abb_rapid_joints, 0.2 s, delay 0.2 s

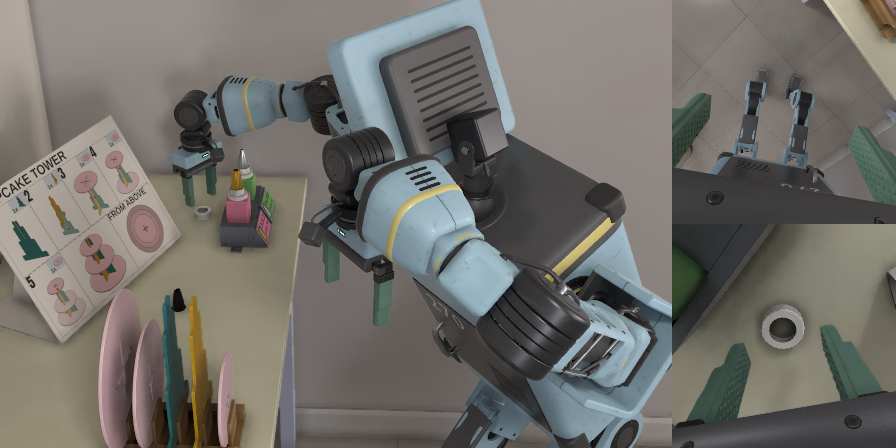R joints 88 107 -77 64 105 -80 -153, 209 -807 55, 0 1 -100, 94 34 0, 57. L joints 154 20 -81 100 -52 103 -93, 363 47 345, 0 0 -100, 0 -100 0, 110. Torso joints 390. Base. Camera 969 937 1096, -47 -72 -51, -84 54 0
T_ROB_R: MoveAbsJ [87.7,107.2,-77.3,64.3,105.3,-79.5,-153.3], vmax, fine, tool0;
T_ROB_R: g_MoveTo 57.1;
T_ROB_L: MoveAbsJ [153.9,20.4,-80.6,100.3,-52.1,103.3,-92.6], vmax, fine, tool0;
T_ROB_L: g_MoveTo 110.0;
Set_torso [390.4];
Set_base [0.0,0.0,0.0];

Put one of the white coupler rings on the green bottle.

T_ROB_R: MoveAbsJ [87.5,105.6,-83.3,63.4,108.3,-74.1,-154.0], vmax, fine, tool0;
Set_base [-0.1,0.0,0.0];
